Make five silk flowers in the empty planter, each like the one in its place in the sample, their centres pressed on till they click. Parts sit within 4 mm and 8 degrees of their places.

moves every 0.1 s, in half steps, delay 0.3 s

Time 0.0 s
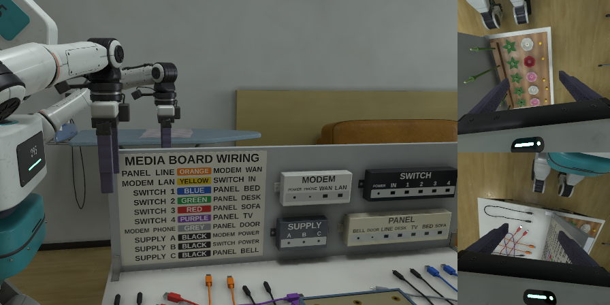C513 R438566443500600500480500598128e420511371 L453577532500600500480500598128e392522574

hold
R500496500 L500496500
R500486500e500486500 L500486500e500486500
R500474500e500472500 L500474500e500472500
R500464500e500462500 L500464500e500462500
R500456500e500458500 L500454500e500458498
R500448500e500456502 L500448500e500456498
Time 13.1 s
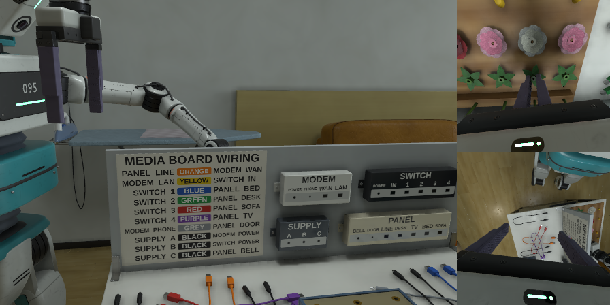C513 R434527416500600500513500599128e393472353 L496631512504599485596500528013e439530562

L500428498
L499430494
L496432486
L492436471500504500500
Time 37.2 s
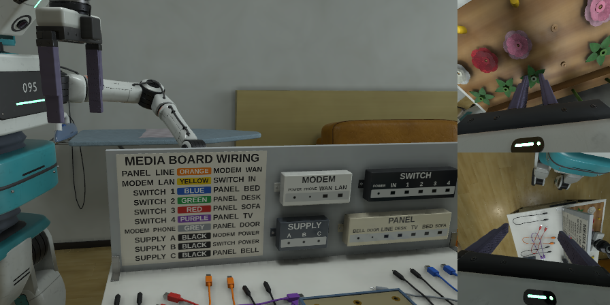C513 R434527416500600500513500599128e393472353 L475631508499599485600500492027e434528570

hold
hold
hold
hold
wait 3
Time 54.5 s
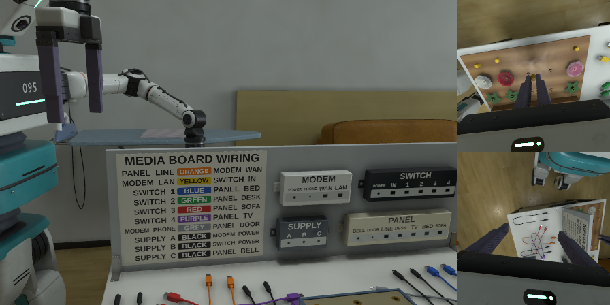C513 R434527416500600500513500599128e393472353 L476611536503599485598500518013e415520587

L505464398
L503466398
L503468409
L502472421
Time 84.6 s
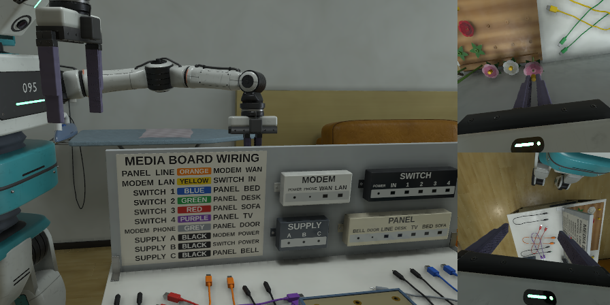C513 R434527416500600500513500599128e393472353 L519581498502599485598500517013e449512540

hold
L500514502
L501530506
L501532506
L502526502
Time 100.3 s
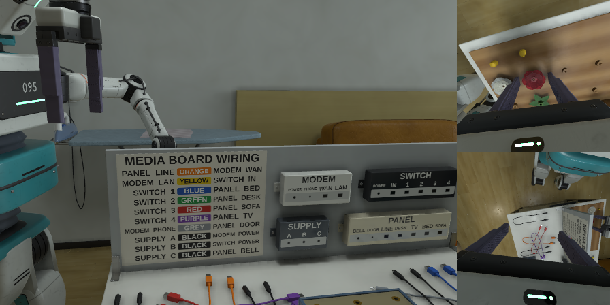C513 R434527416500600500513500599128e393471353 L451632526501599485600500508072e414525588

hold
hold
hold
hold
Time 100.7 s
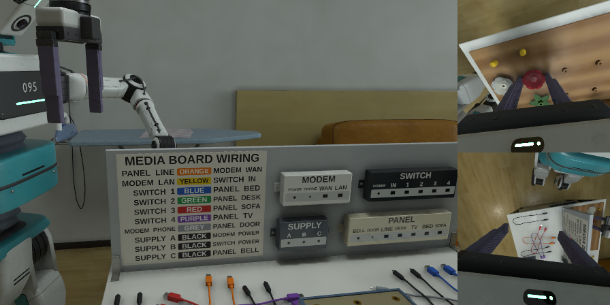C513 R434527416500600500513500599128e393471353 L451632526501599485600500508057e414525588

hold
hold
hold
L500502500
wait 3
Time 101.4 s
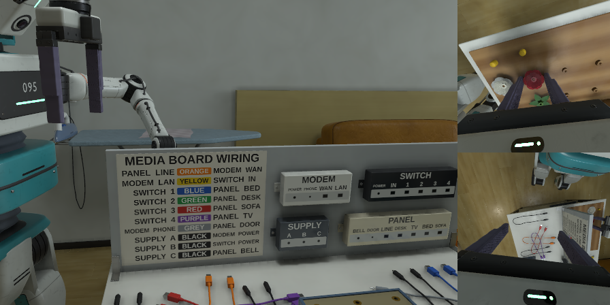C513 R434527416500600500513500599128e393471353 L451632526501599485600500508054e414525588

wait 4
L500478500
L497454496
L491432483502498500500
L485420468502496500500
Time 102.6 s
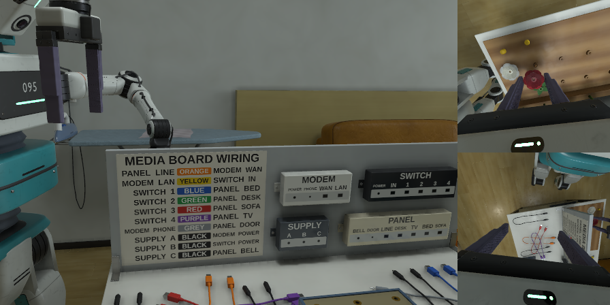C513 R434527416500600500513500599128e393471353 L450619523502599485600500510054e410522590

L472412448500496502500
L469416442
L463432429498496500500
L460450419498496500500
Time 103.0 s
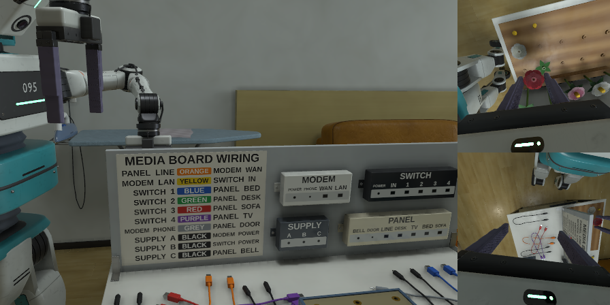C513 R434527416500600500513500599128e393472353 L444598512502599485599499512054e412516589

L460472421500496502500e567462435
L463488429e561466432
L472496446498498502500e543478447
L480500462
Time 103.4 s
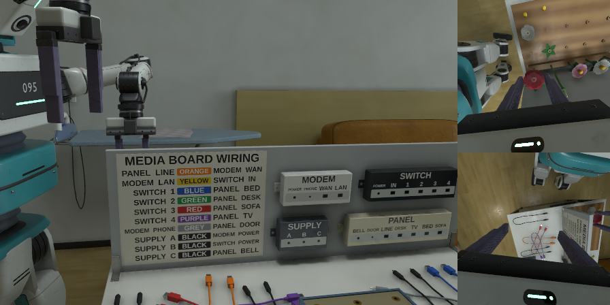C513 R434526416500600500513500599128e393472353 L435582495503599486599499516054e423508581

L489502481
L497500494
hold
hold
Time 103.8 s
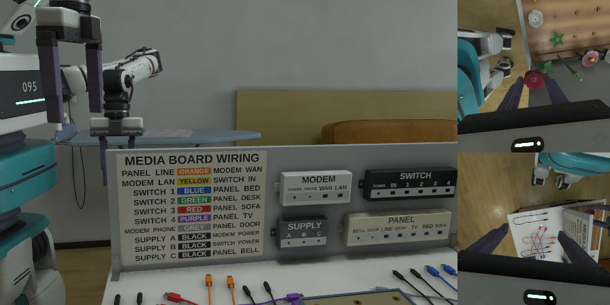C513 R434526416500600500513500599128e393471353 L429581484502599486598500518054e433503568

L521500503
L541504506
L542512508
L531520507
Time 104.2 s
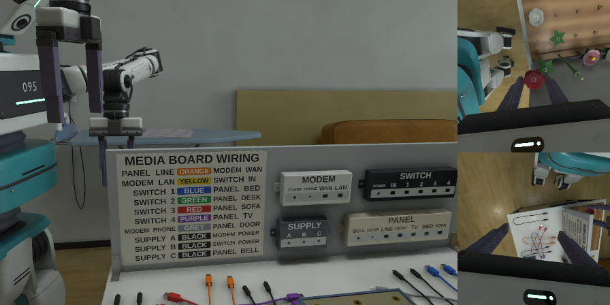C513 R434527416500600500513500599128e393471353 L430581484502599485598500517054e434503568

L517528504
L506534501
L502530500
L500524500
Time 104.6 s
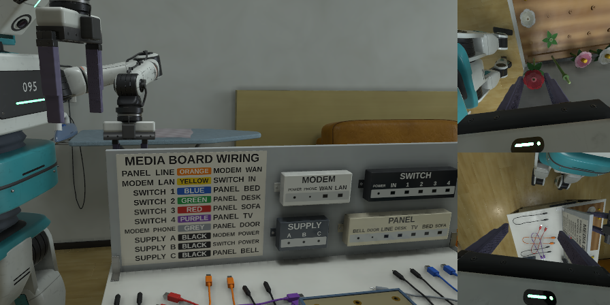C513 R434527416500600500513500599128e393471353 L438585485502599485598501517054e433505569

L498520500
L498518500
L500512500
hold
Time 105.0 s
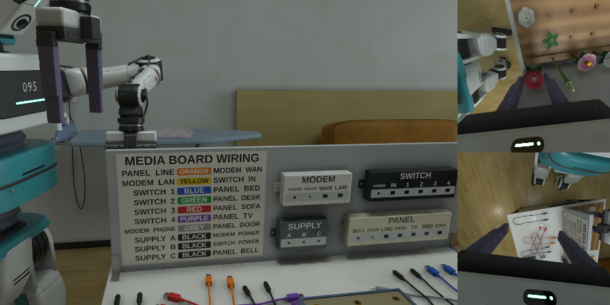C513 R434527416500600500513500599128e393471353 L438591485502599485598501517054e434509569

hold
L500500500500500498513
hold
hold
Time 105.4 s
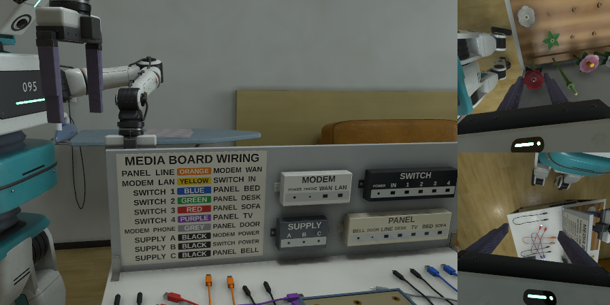C513 R434527416500600500513500599128e393471353 L438593485502599485598501517054e435510569

hold
L500496500
L500476500e496480499
L501458508
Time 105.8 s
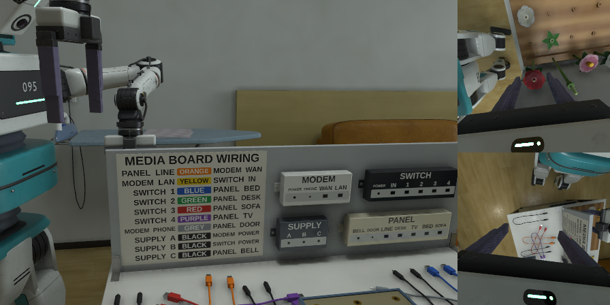C513 R434527416500600500513500599128e393471353 L438593485503599485598500517067e435510569

L504464542
L509478577500500502461
L508496598
L505514602
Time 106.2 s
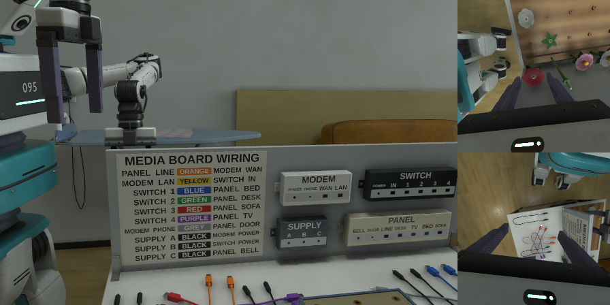C513 R434527415500600500513500599128e393472353 L438587487503599485598499517067e433507570

L496538596
L487560587
L481576574
L477584562
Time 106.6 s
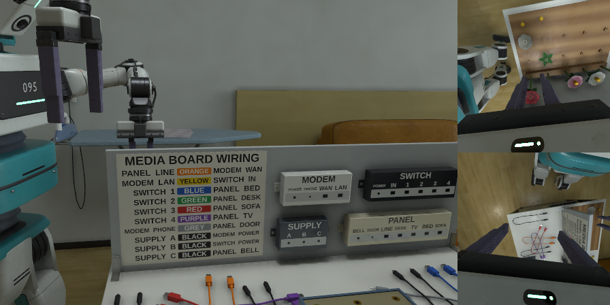C513 R434526416500600500513500599128e393472353 L440588508502599485598500518028e415512587

L474588554
L473588552
L477578548
L480566541
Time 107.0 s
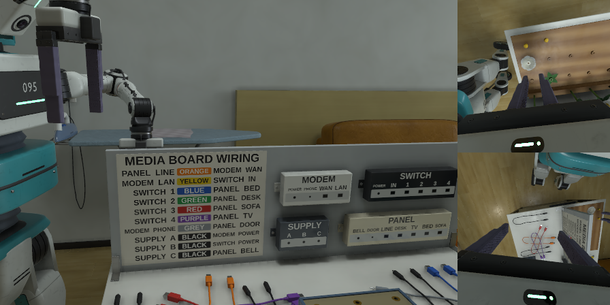C513 R434526416500600500513500599128e393472353 L435605524502599485598501517028e397521596

L487550532
L491534522
L496516511
hold
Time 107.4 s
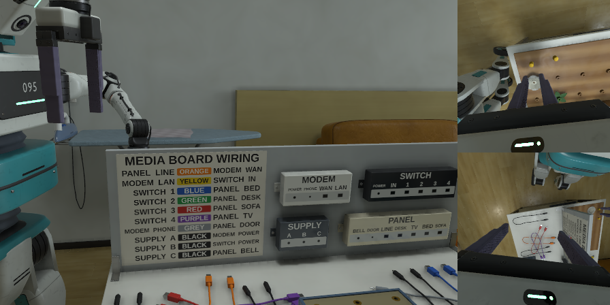C513 R434526416500600500513500599128e393472353 L431620533502599485598501517028e388523598

L500500500
L500500500
hold
L499500506
L498502510
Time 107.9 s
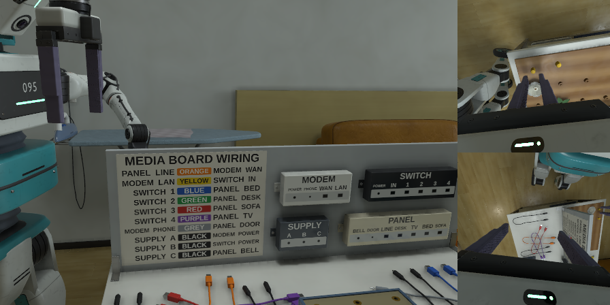C513 R434527416500600500513500599128e393472353 L429625536502599485598500518028e386523598

L497518507
L498532502
L500536500
L500530500
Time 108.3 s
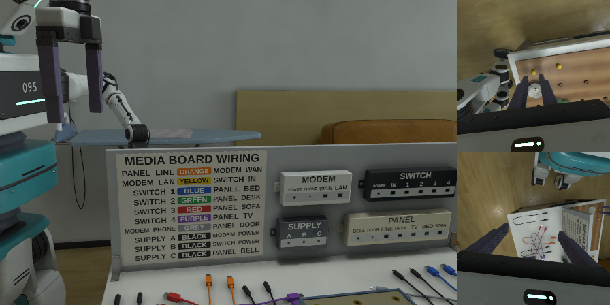C513 R434526416500600500513500599128e393471353 L429625537502599485598500518028e385523598

L500518500
hold
L500500500
L500500500500500498472
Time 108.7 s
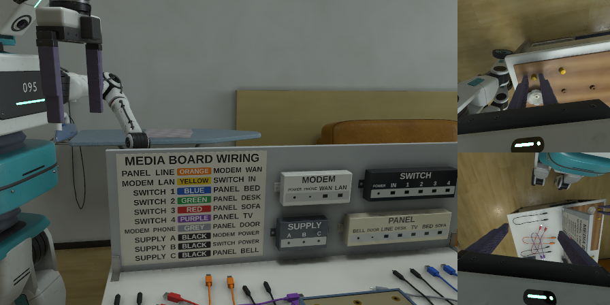C513 R434527416500600500513500599128e393471353 L429633537502599485598501518028e390524598

L500500500
hold
hold
L500496500
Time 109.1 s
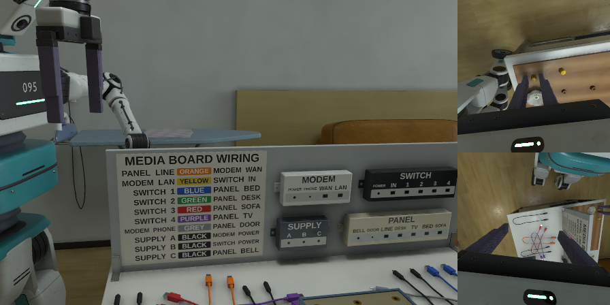C513 R434527416500600500513500599128e393471353 L429633538503599485598500518026e390524598

L500478498
L503456495
L512438484
L522428470500500502500
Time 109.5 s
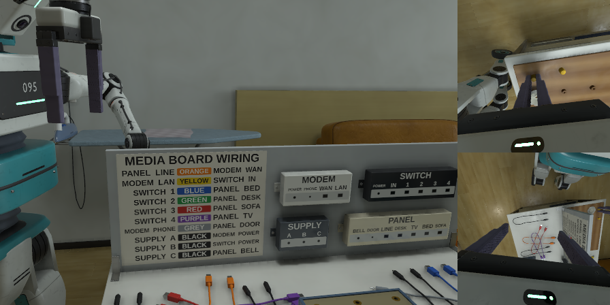C513 R434527416500600500513500599128e393472353 L429632537503599485598500518013e389524598

L530422459
L535418452
L535416452
L535416450
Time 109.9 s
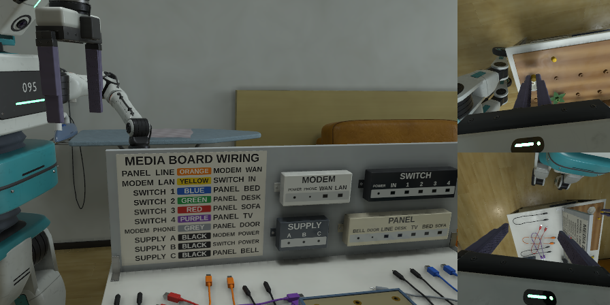C513 R434527416500600500513500599128e393471353 L432618533503599485598500518013e387523598

L533420447
L527424439
L517434427
L506446416e584464451
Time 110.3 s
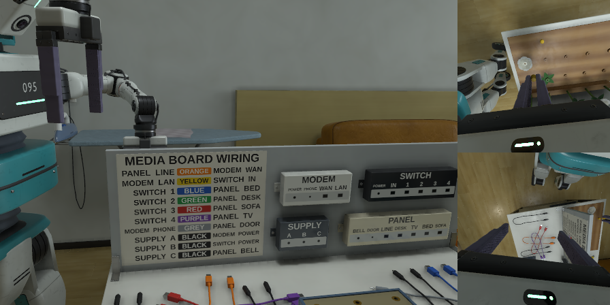C513 R434527416500600500513500599128e393471353 L440599522503599486598500518013e398521596

L494462408
L486476405
L483484414
L483488426
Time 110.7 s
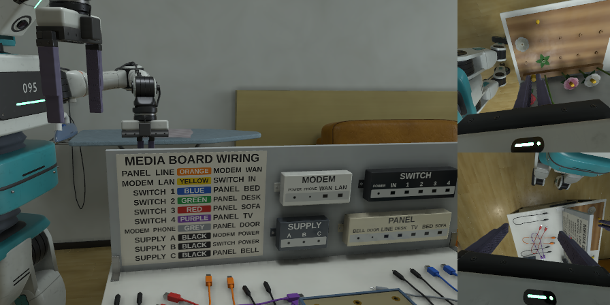C513 R434527416500600500513500599128e393472353 L443585505503599486598500518013e415515587

L486492443
L490496463
L497498480
hold
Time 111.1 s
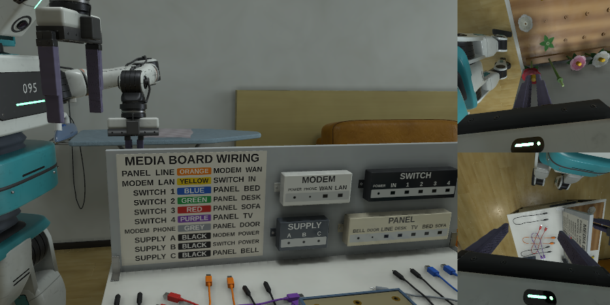C513 R434526416500600500513500599128e393472353 L439582489502599486598500518013e431510573

L500500500
hold
L500502502
L499514504
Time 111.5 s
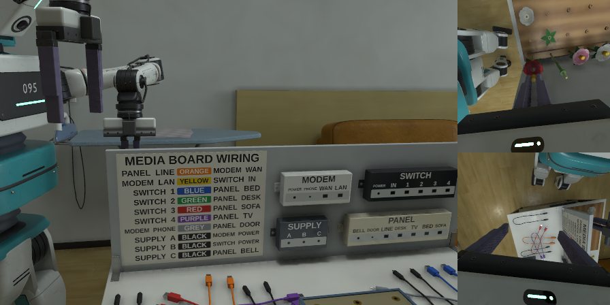C513 R434527416500600500513500599128e393472353 L438581483502599485598500518013e435509568

L499526508
L499530508
L499526504
L500522502
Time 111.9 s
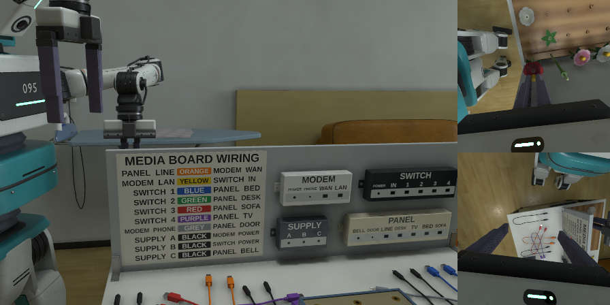C513 R434527416500600500513500599128e393472353 L438583484502599485598500518013e435510568

L500516500
L500508500
hold
L500500500
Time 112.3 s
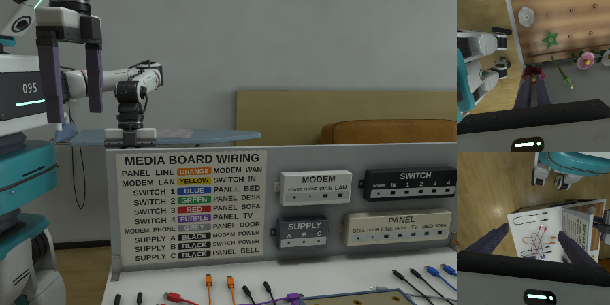C513 R434527416500600500513500599128e393472353 L438589485502599485598500518013e434513569

hold
L500502500
L500506500
L500512500
L500514500
L498520502e502502500
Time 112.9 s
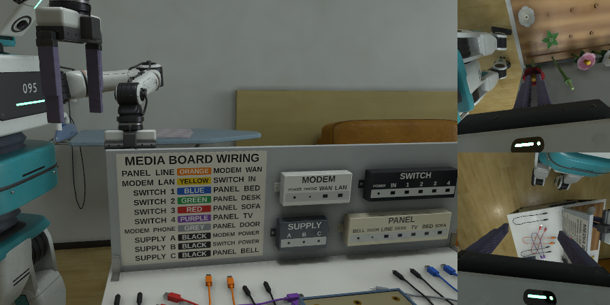C513 R434527416500600500513500599128e393472353 L438590485502599485598500518013e435514569

L498520502
hold
hold
hold
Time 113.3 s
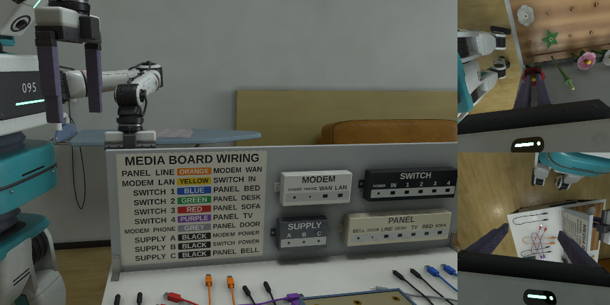C513 R433526416500600500513500599128e393471353 L438590484503599485598500518013e435514569

L499508504502500502509
L499498504
L498490500
L500484498
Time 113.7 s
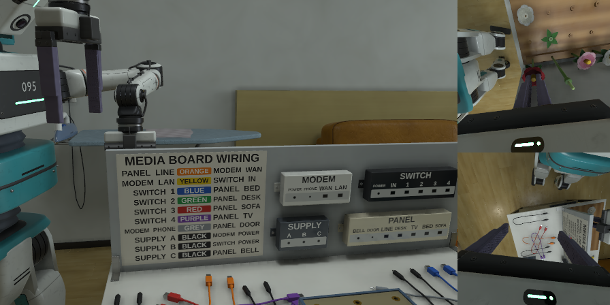C513 R433527416500600500513500599128e393471353 L438590484503599485598500518013e435513569

L500488500
hold
hold
hold
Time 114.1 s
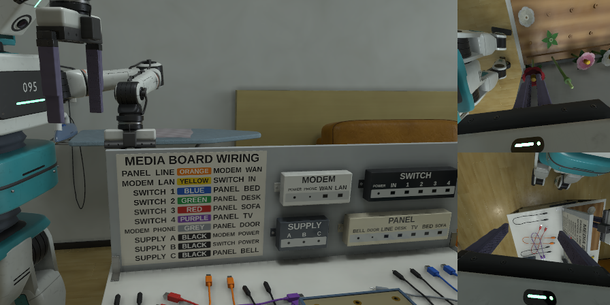C513 R434527416500600500513500599128e393471353 L438588485503599486598500518013e435512569

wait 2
L500506500
L500510500
L500510500
L500508500
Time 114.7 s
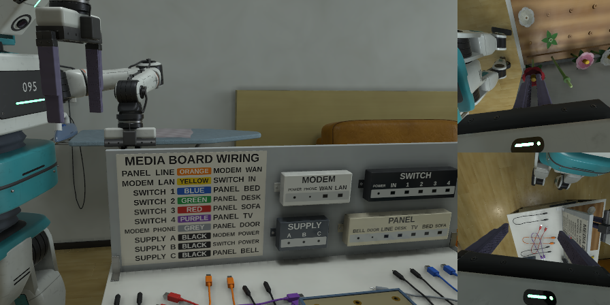C513 R434526416500600500513500599128e393471353 L438588485502599486598500518013e435512569

hold
L500502498498500500513
hold
L500500500500500500500
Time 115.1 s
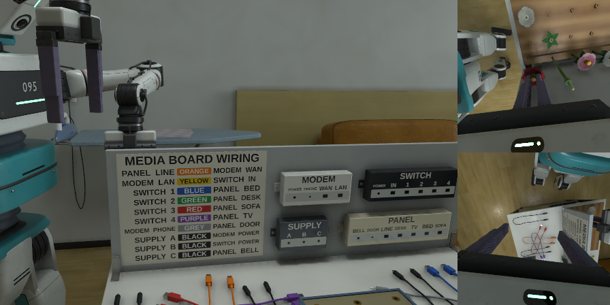C513 R434526416500600500513500599128e393471353 L438590485502599486598500518013e435513569

hold
hold
hold
L500498500
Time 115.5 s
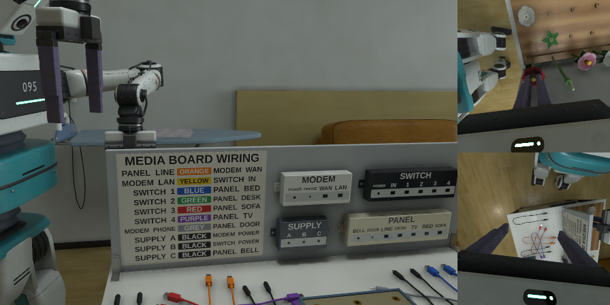C513 R434526416500600500513500599128e393471353 L438590485502599485598500518013e435513569

L500480500
L505462503
L524468527
L546486550500502500500
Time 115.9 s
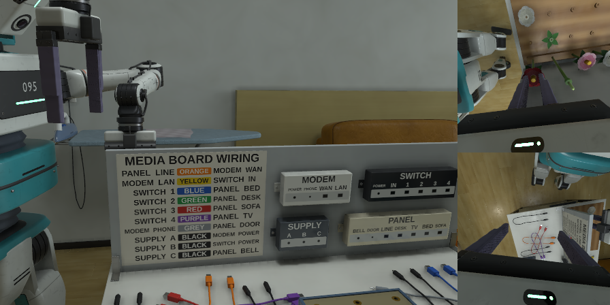C513 R434527416500600500513500599128e393471353 L438589485502599485598500518026e435513569

L555520559500504500500
L555552557500504500500
L546574550500504500500e477526524
L536586539502506500500
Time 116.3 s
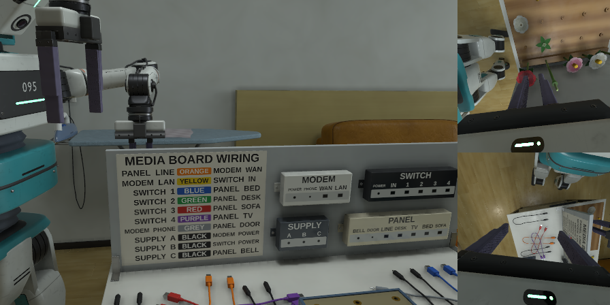C513 R434527415500600500513500599128e393471353 L443584490502599485599500517026e430512574

L524592525
L512596514500504498500
L505588507
L502576502500502498500
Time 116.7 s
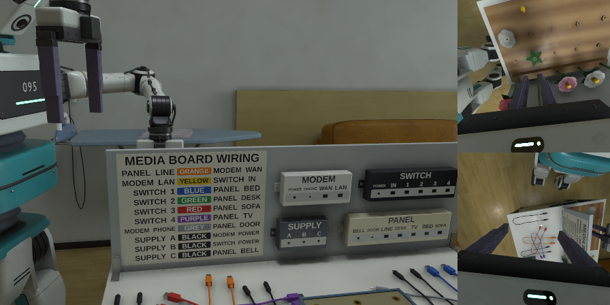C513 R434526416500600500513500599128e393471353 L454602502501599485599501513026e425518580

L500556498500502498500
L500538498
L500518500e504500497
L500504500500500500500
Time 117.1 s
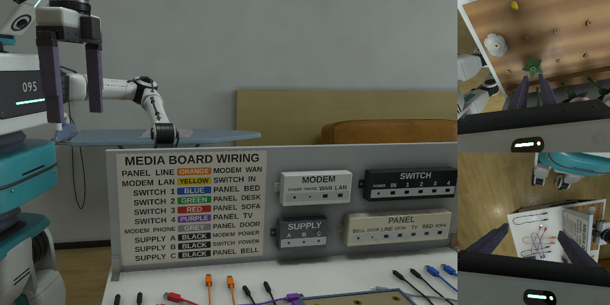C513 R434526416500600500513500599128e393471353 L455620503501599485599501510026e427526578

hold
L500500500
L500500502
L499500506
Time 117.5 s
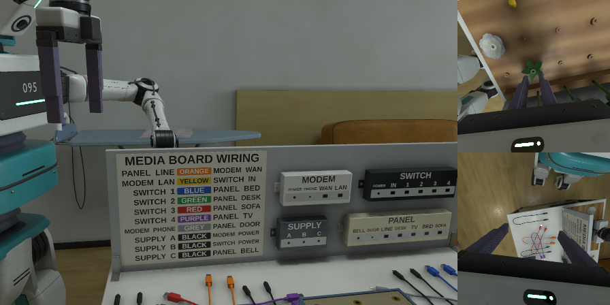C513 R434527416500600500513500599128e393472353 L455624503501599485600500510026e428528577

L498502510
L499518508
L498532502
L498536500
L500530500
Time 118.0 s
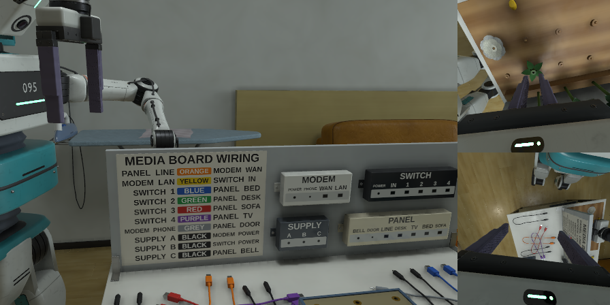C513 R434527416500600500513500599128e393472353 L455624504501599485600500510026e427527578

L500516500
L500504500
hold
L500500500500500500486
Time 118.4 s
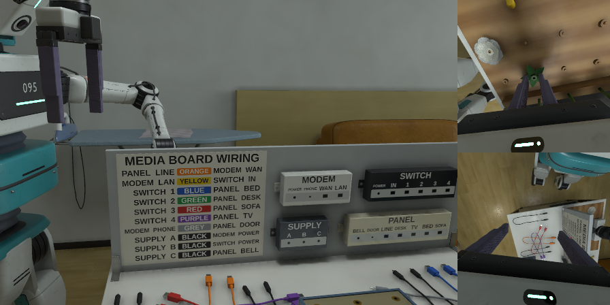C513 R434527416500600500513500599128e393472353 L455631505501599485600500510026e428531577

hold
hold
hold
hold
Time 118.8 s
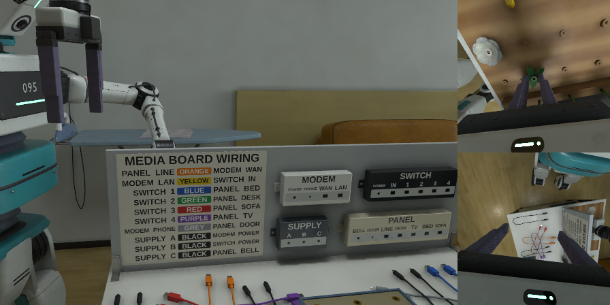C513 R434527416500600500513500599128e393472353 L455631505501599485600500510026e428531577

L500502500
L500502500500500500493
hold
hold
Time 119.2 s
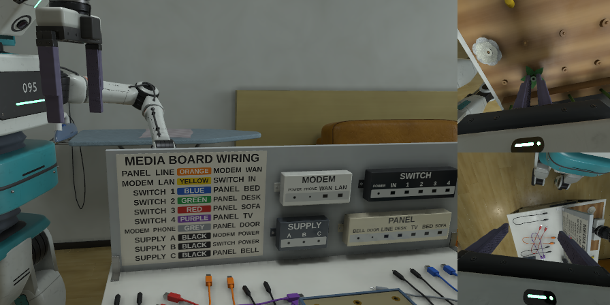C513 R434527416500600500513500599128e393472353 L455631505501599485600500510014e428531577

hold
L498502500500500500503
hold
hold
